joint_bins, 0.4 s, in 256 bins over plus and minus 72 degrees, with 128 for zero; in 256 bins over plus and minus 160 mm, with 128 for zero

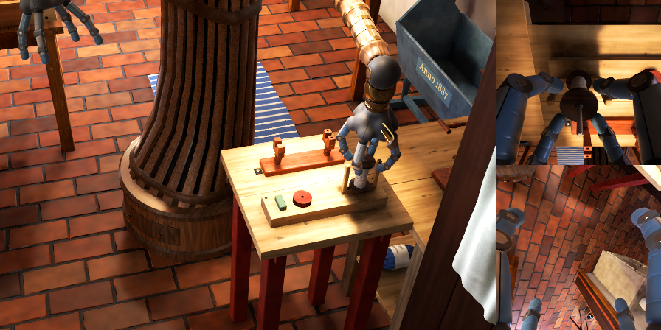R joints -15 9 -5 108 21 -102 -3, 570 44 329, 9 39 -92, 84 47 28, 195, tips 0 -110 179, 109 0 179, 0 109 179, -109 0 179. L joints -68 -39 106 66 37 -81 139, 254 847 149, 0 0 -100, 99 14 0, 67, tips 0 43 178, 43 0 178, 0 -43 178, -43 0 178. Torso joints 697. Camera 1534 1362 1312, -61 -43 -67, -60 80 4

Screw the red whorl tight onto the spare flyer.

128 128 128 128 128 128 128 255 128 128 128 128 128 128 128 128 128 128 128 128 130 128 127 134 128 123 131 89 128 128 128 128 128 128 128 128 128 128 128 128 128
